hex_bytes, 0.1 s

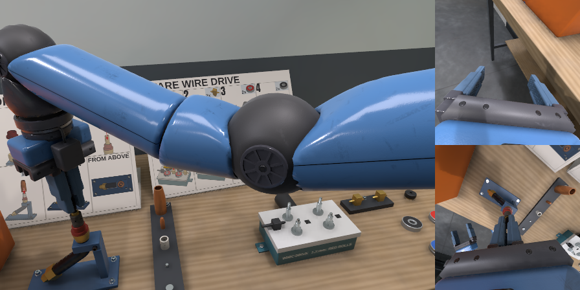R -235 299 376, 0 100 1, 56 -1 83, 8. L -295 497 88, -78 57 24, 30 0 95, 94. Base. Camera 479, 0 47 88, 100 1 0

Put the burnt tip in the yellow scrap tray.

8008007E2800800800FFF800800800800800800000800800800
